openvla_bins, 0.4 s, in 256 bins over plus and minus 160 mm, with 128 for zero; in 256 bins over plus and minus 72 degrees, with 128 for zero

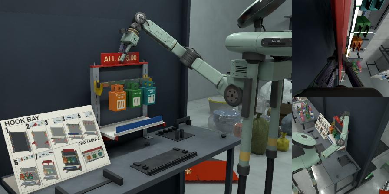R -134 -207 1564, -39 90 -19, 69 15 -71, 7. Base. Camera 575, 0 -98 -19

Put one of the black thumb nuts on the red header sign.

128 128 128 128 128 128 47 128 128 128
